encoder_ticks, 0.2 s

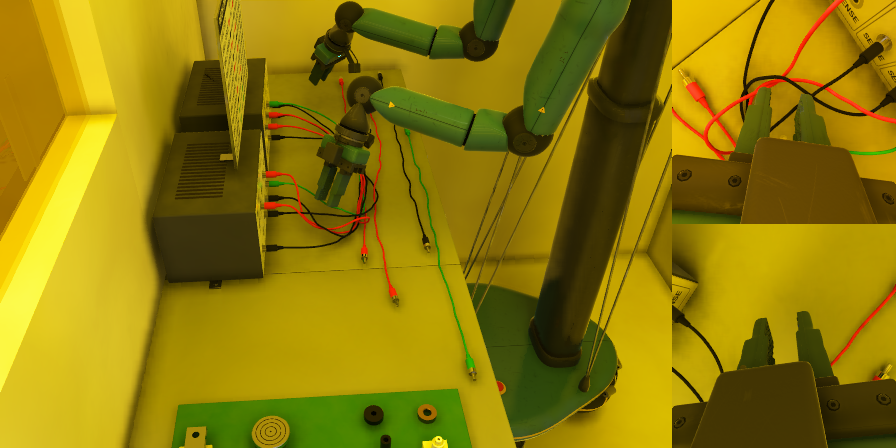R joints 19 6 96 -12 -74 24, 531 -418 94, 37 -34 -87, -68 -74 0, 24. L joints -22 7 95 -27 -87 62, 532 145 95, 37 34 -86, 67 -74 0, 24. Torso joints 802. Base. Camera 561 1235 895, -3 -78 -62, -100 6 -2
2265,2112,3144,1914,1203,2320,24,1802,2122,3130,1741,1053,2752,24,802,0,0,2048

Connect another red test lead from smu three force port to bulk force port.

2275,2113,3143,1872,1182,2412,24,1791,2129,3123,1719,999,2850,24,802,0,0,2048
